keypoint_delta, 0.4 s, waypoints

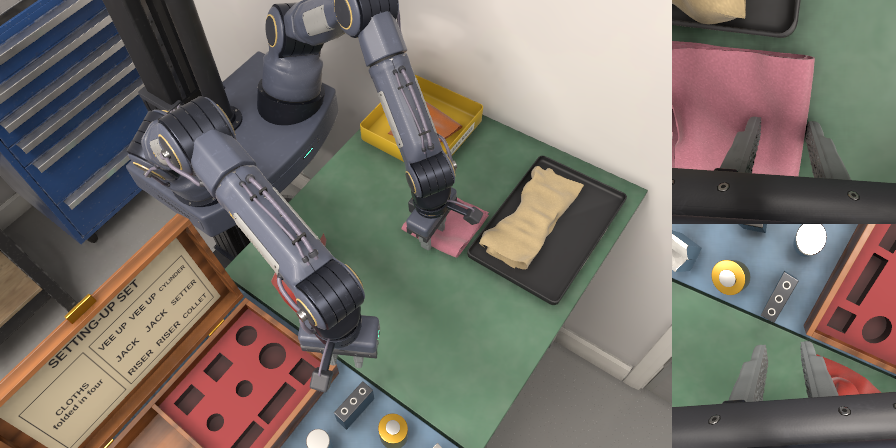R -79 909 350, 0 100 0, -99 0 15, 31. L 90 1076 675, 5 100 6, -60 8 -79, 42. Camera 1091, -9 83 55, 99 10 0

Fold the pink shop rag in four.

R500500500 L503503502509500515497499499
